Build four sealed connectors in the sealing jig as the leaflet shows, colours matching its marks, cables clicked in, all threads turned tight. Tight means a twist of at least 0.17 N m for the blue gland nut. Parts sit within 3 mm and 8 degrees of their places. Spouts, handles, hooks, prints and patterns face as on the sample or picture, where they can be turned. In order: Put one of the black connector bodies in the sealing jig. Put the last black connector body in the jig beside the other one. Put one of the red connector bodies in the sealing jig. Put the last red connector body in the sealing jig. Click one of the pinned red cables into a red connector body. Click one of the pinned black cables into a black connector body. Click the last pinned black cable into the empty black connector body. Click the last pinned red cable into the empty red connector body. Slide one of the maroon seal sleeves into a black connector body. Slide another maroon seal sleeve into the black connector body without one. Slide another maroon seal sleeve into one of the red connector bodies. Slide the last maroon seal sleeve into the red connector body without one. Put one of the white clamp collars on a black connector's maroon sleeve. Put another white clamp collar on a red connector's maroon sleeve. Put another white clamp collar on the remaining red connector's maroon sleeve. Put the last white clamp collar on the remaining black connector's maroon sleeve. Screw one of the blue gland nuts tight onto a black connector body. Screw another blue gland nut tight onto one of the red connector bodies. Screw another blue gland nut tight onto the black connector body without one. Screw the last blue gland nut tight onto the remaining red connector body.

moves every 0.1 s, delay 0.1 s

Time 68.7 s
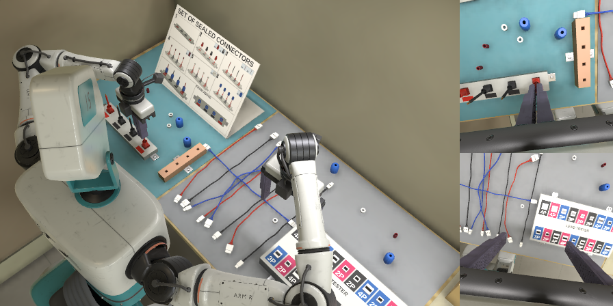C554 R535764395500600500575500434128e539728327 L430801483500600500568500427012e358743501

hold
hold
L500495500
L500482500
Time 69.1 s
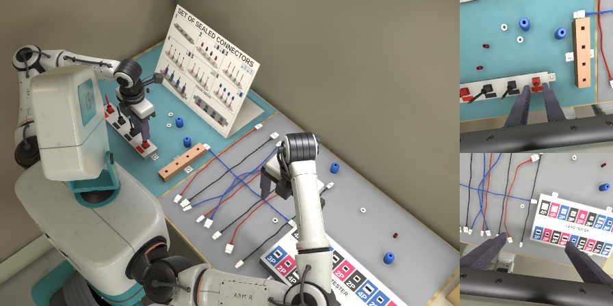C554 R535764395500600500575500434128e539728327 L430800483500600500568500427027e358743501

L500474503
L501477511
L501489522
L501504535
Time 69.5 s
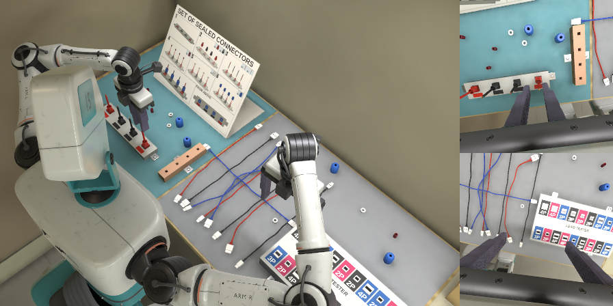C554 R535764395500600500575500434128e539728327 L430791488500600500568500427027e358740501

L501517544
L501525547
L501528546
L501529545
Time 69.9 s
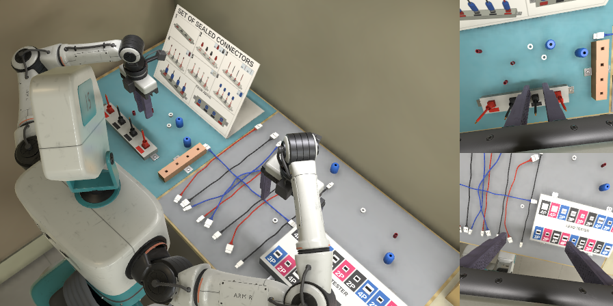C554 R535764395500600500575500434128e539728327 L430801508500600499568499427027e357745501

L501528541e502506501
L501524534
L501517524
L500509511
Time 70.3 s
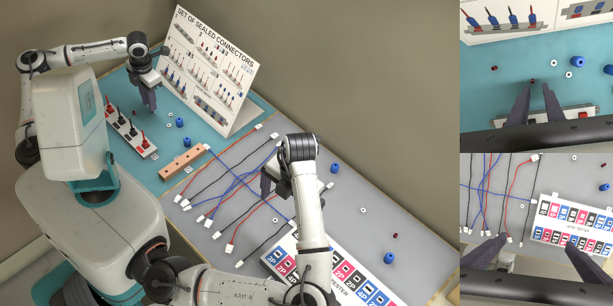C554 R535764395500600500575500434128e539728327 L430811522500600499568499427027e358748502

hold
L500500500501500500500
hold
L501504500
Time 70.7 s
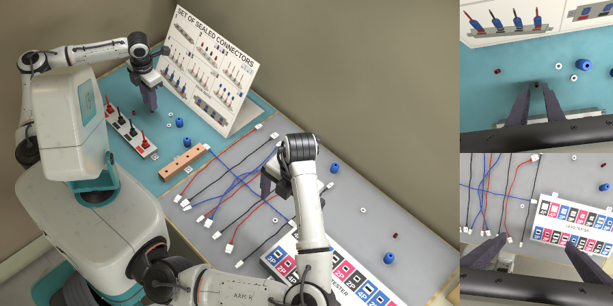C554 R535764395500600500575500434128e539728327 L430811523500600500568500427027e358748502

L501514499
L501519499501500500500
L501512500
hold
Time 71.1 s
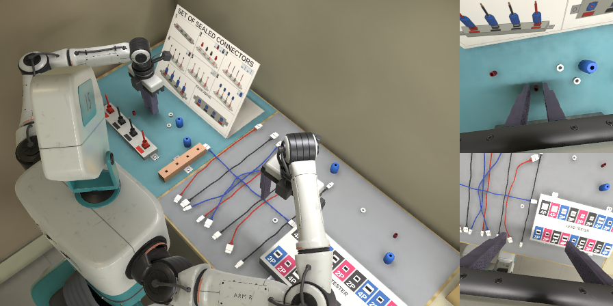C554 R535764395500600500575500434128e539728327 L431817523500600501568500427027e359750502

hold
L500499500500500500473
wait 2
L500500500
hold
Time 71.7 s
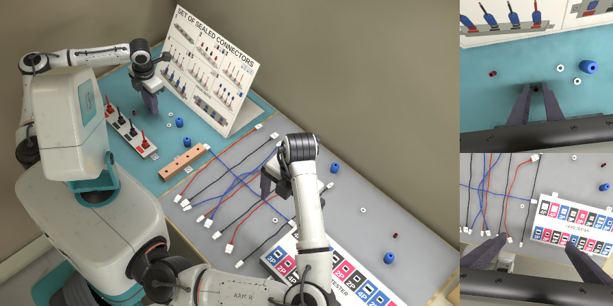C554 R535764395500600500575500434128e539728327 L431817523500600501568501427009e358750502

hold
hold
L498491497
L496479492
L492470483
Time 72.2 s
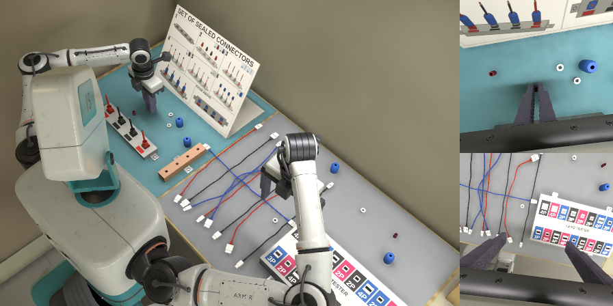C554 R535764395500600500575500434128e539728327 L430814522500600501568501427009e357749502

L489466475
L487466470499500500500
L485467468
L485468467e487487494
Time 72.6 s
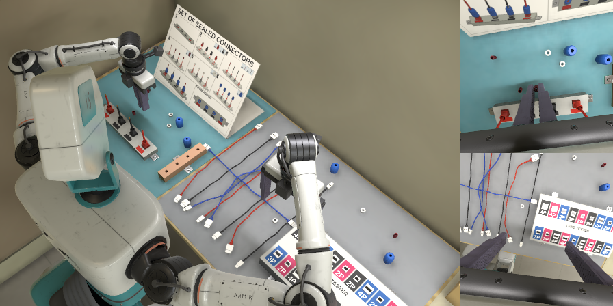C554 R535764395500600500575500434128e539728327 L426800511501600501568500427009e351745499

L485469467e490489495
L487474472e492492496
L490481478
L494489487
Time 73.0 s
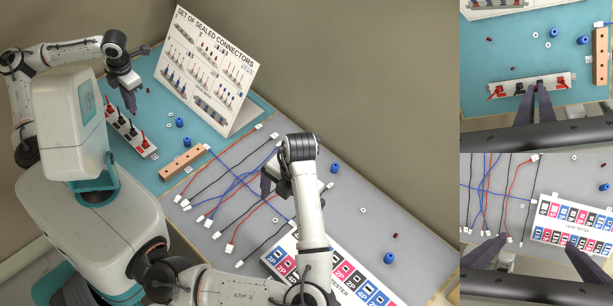C554 R535764395500600500575500434128e539728327 L420787498501600501568500427009e347741497

L498496495
hold
hold
L500510500
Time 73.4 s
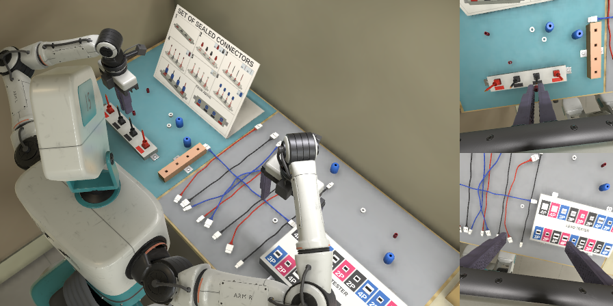C554 R535764395500600500575500434128e539728327 L419785495500600500568500427009e347741497

L500519499
L499519499
L500514500
L500514500
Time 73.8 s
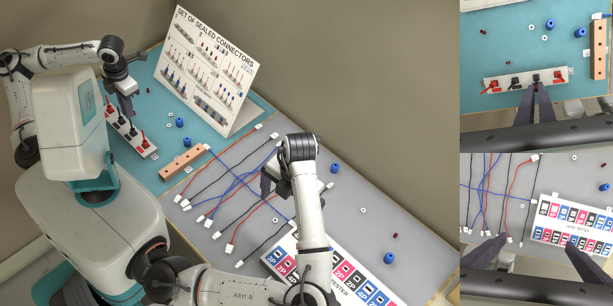C554 R535764395500600500575500434128e539728327 L419792495500600500568500427009e346743497

L500517500
L500523500
L500526500
L499524500
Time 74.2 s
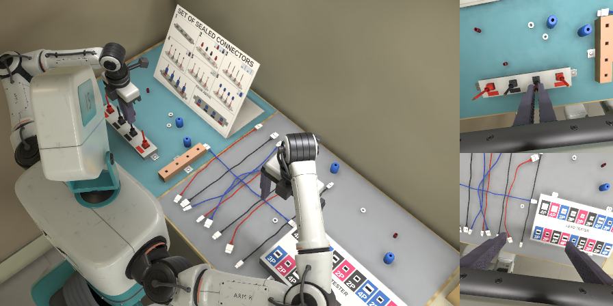C554 R535764395500600500575500434128e539728327 L419800495500600500568500427009e345746497

L500520500
L500516500
L500512500
L500507500
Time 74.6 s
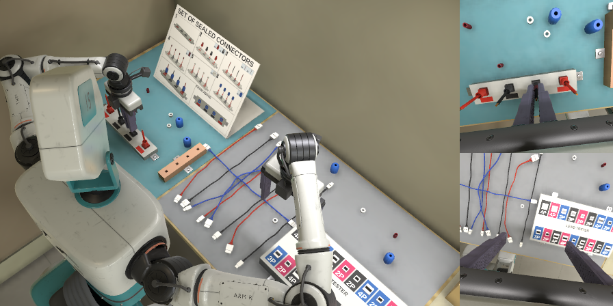C554 R535764395500600500575500434128e539728327 L419808495500600500568500427009e344748497

hold
hold
L500500501
hold
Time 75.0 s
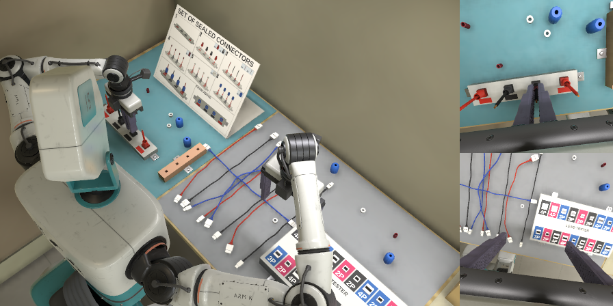C554 R535764395500600500575500434128e539728327 L419808495500600500568500427009e344748497

hold
L500501500
L500501500501500500518
hold
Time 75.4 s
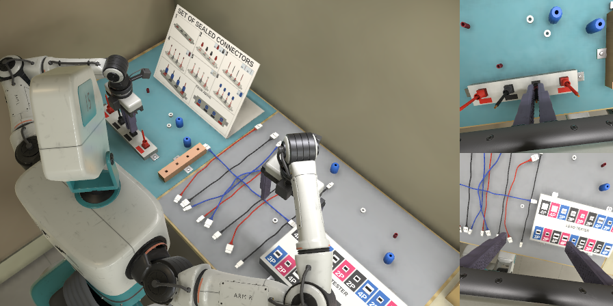C554 R535764395500600500575500434128e539728327 L419808495500600501568500427009e344748497

L500501500500500500500
hold
L500498500
L500489500499500500500
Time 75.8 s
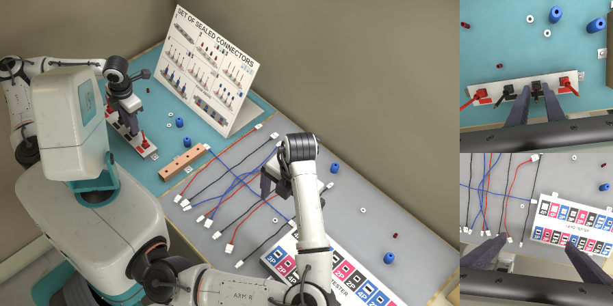C554 R535764395500600500575500434128e539728327 L419809495500600501568500427027e344748497

L500477500
L500466500
L500461502
L499471512
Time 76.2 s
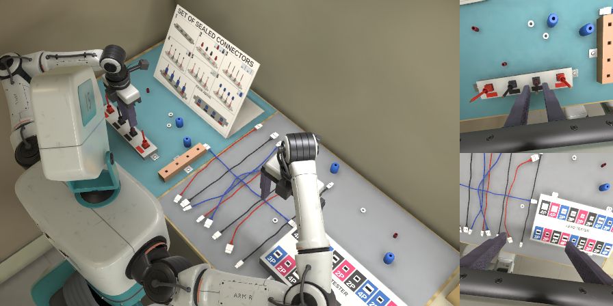C554 R535764395500600500575500434128e539728327 L419795496501600500568500427027e345745497

L497486525
L496503536
L495516542
L496529539
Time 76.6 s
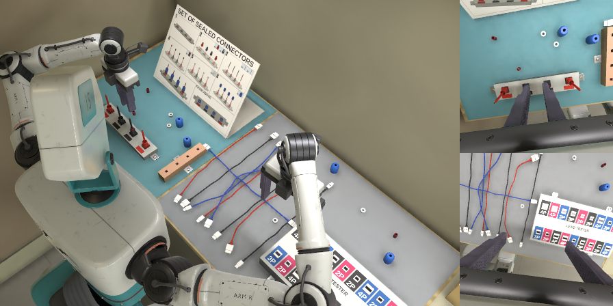C554 R535764395500600500575500434128e539728327 L417795510500600499568499427027e345746497

L496537532e497506499
L497537520e497506499
L499531510
L500520503
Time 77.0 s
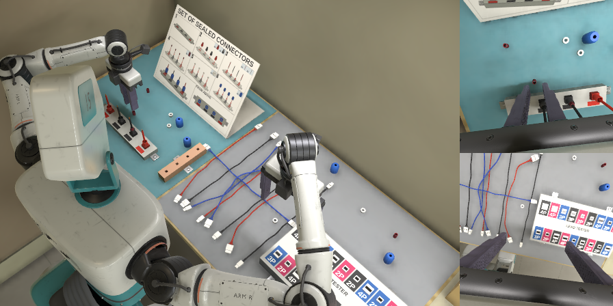C554 R535764395500600500575500434128e539728327 L416810519500600499568499427027e344749497

L500507501501500500500
hold
hold
L500511501
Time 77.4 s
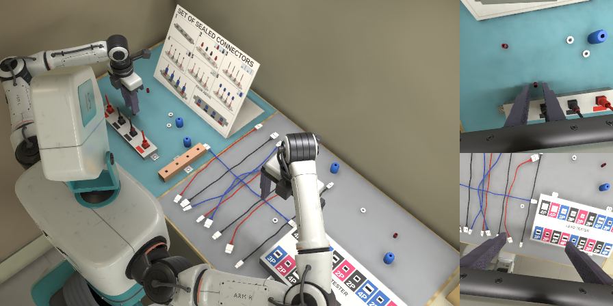C554 R535764395500600500575500434128e539728327 L416811519500600500568500427027e344750497

L499520501
L499515501
L500505500
hold
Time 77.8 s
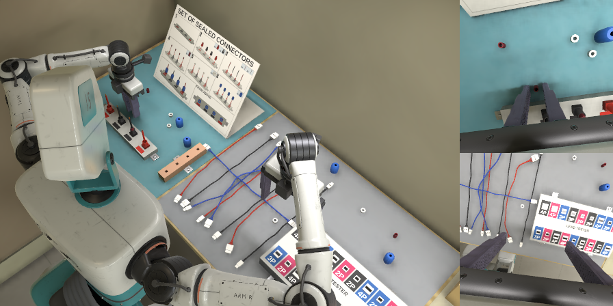C554 R535764395500600500575500434128e539728327 L415817520500600500568500427027e344751497

hold
L500500500500500500473
hold
hold
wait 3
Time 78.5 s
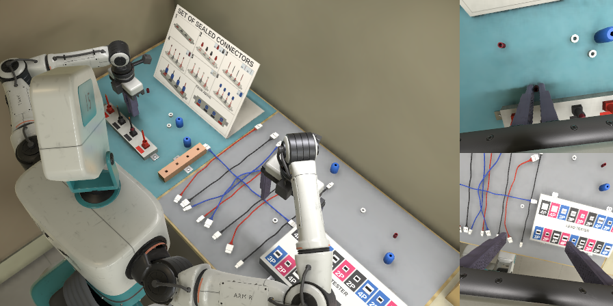C554 R535764395500600500575500434128e539728327 L415817520500600500568500427009e344751497

L500497500
L499485500
L499471498
L496460493
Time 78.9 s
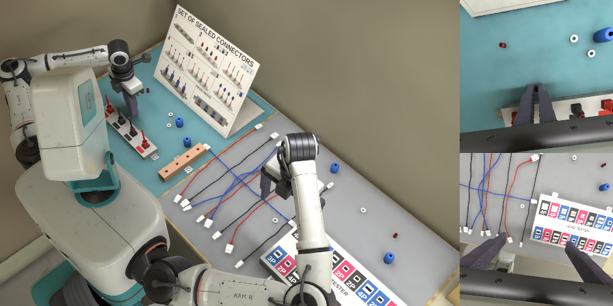C554 R535764395500600500575500434128e539728327 L415810519500600500568500427009e344750497

L492454489
L488454483
L486458479
L486468479
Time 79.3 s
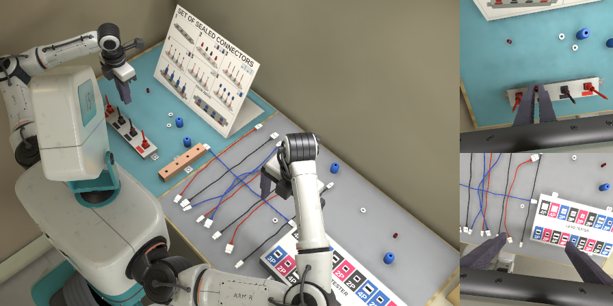C554 R535764395500600500575500434128e539728327 L411793514500600501568500427009e341746495

L488480482
L493491489
hold
hold
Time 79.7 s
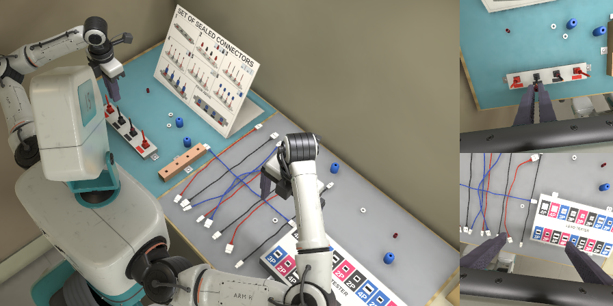C554 R535764395500600500575500434128e539728327 L407785507500600500568500427009e339745494

hold
L499510500
L499519500e493501496
L499519500e492502496
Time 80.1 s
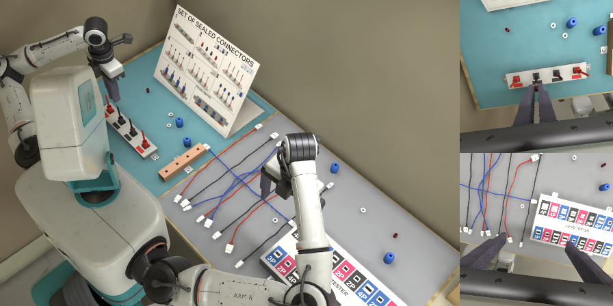C554 R535764395500600500575500434128e539728327 L407788507500600500568500427009e337746493

L500514500
L500515500
L500518500
L500522500
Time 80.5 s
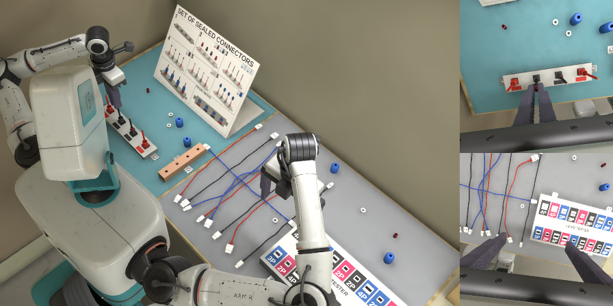C554 R535764395500600500575500434128e539728327 L407795507500600500568500427009e336747492

L500525500
L500524500
L500520500
L500515500
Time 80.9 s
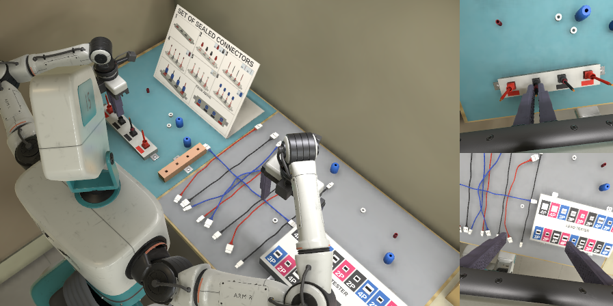C554 R535764395500600500575500434128e539728327 L407806507500600500568500427009e335749491

L500512500
L500507500
hold
hold
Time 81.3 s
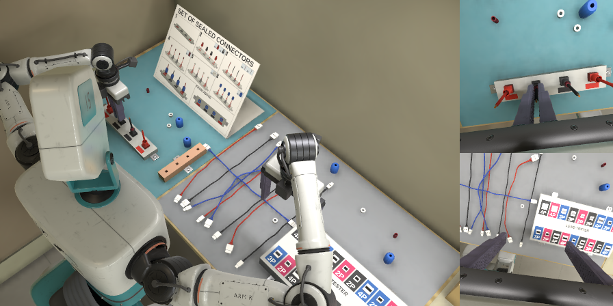C554 R535764395500600500575500434128e539728327 L407809507500600500568500427009e334750491

L500500500
hold
hold
hold
L500501501500500500518
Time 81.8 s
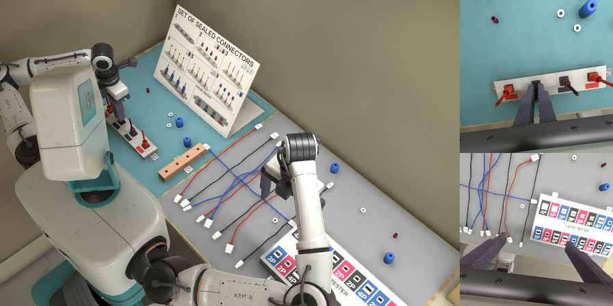C554 R535764395500600500575500434128e539728327 L407809507500600500568500427009e334750491

hold
hold
hold
hold
hold
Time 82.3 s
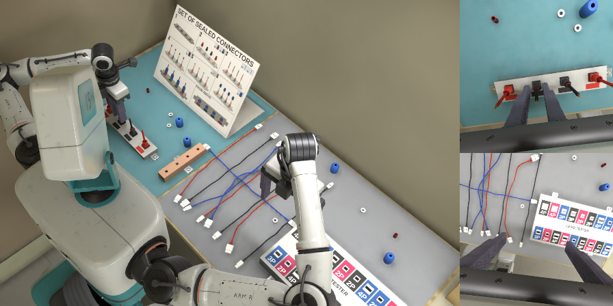C554 R535764395500600500575500434128e539728327 L407809508500600500568500427027e334750491

L500494500
L500482499
L500470500
L500462500
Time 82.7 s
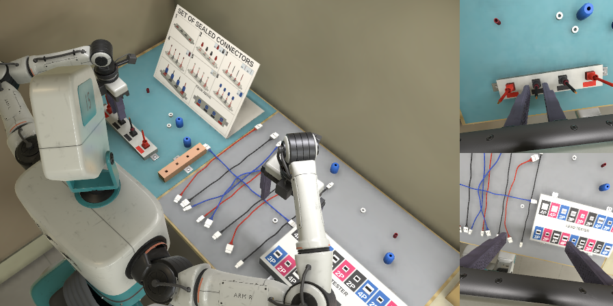C554 R535764395500600500575500434128e539728327 L407801508500600500568500427027e335749492

L503464505
L508478516
L512496527
L516511537
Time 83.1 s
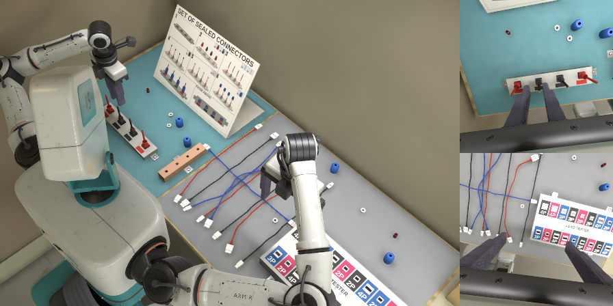C554 R535764395500600500575500434128e539728327 L410792514500600500568500427027e341746495

L519520542
L520524542501500500500e524499510
L519526541
L518527541
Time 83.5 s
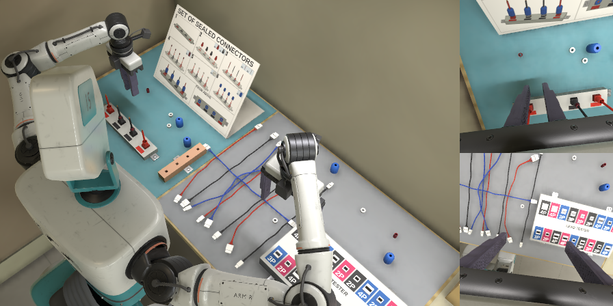C554 R535764395500600500575500434128e539728327 L418801532500600499568500427027e352747500

L517527538
L514523531
L509517521
L504508511
